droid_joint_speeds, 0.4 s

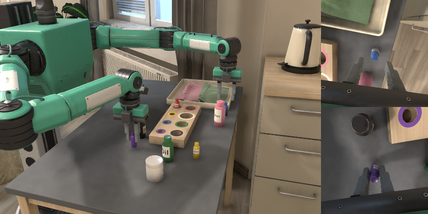R joints 80 51 -85 121 -97 91 -20, 484 -206 848, 0 0 -100, 100 0 0, 20. L joints 87 18 -82 57 84 -93 -52, 762 141 888, 0 0 -100, 100 0 0, 44. Torso joints 539. Base. Camera 863 -1016 1355, -29 87 -41, 95 31 -4

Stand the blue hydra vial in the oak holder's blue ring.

[0.09, -0.02, 0.07, -0.01, 0.12, 0.09, 0.01, 0.86, -0.04, -0.01, 0.01, -0.04, -0.03, 0.01, -0.03, 0.63, 0.000, 0.000, 0.000, 0.000]
